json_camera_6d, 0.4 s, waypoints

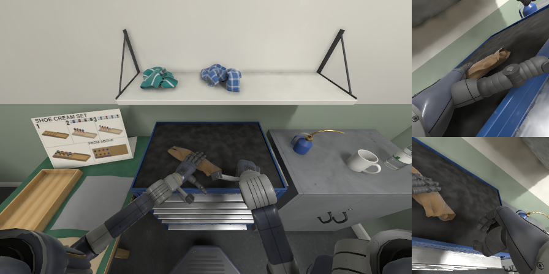R 132 165 555, -2 61 79, 27 -76 59, 26, tips 15 26 125, 21 67 125, 4 67 125, -13 68 122, -27 70 109. L -52 186 691, 24 40 88, -44 86 -27, 96, tips 122 -1 32, 27 -144 96, 4 -153 102, -18 -145 97, -40 -126 81. Base. Head 0 46. Camera 1549, 0 -70 -72
{"right": {"position": [0.132, 0.165, 0.555], "rotation": [-0.962, -0.227, 0.152, 0.272, -0.759, 0.591], "gripper": 0.026, "thumb": [0.015, 0.026, 0.125], "index": [0.021, 0.067, 0.125], "middle": [0.004, 0.067, 0.125], "ring": [-0.013, 0.068, 0.122], "little": [-0.027, 0.070, 0.109]}, "left": {"position": [-0.052, 0.186, 0.691], "rotation": [0.866, 0.321, -0.384, -0.437, 0.858, -0.269], "gripper": 0.096, "thumb": [0.122, -0.001, 0.032], "index": [0.027, -0.144, 0.096], "middle": [0.004, -0.153, 0.102], "ring": [-0.018, -0.145, 0.097], "little": [-0.040, -0.126, 0.081]}, "base": [0.000, 0.000, 0.000], "head": [0.002, 0.798]}

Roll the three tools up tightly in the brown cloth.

{"right": {"position": [0.132, 0.164, 0.556], "rotation": [-0.962, -0.226, 0.152, 0.272, -0.759, 0.591], "gripper": 0.026, "thumb": [0.015, 0.026, 0.125], "index": [0.021, 0.067, 0.125], "middle": [0.003, 0.067, 0.126], "ring": [-0.013, 0.068, 0.122], "little": [-0.027, 0.070, 0.109]}, "left": {"position": [-0.050, 0.186, 0.697], "rotation": [0.866, 0.312, -0.390, -0.436, 0.853, -0.286], "gripper": 0.096, "thumb": [0.121, 0.000, 0.032], "index": [0.027, -0.143, 0.097], "middle": [0.004, -0.153, 0.102], "ring": [-0.018, -0.145, 0.097], "little": [-0.040, -0.123, 0.085]}, "base": [0.000, 0.000, 0.000], "head": [0.003, 0.797]}
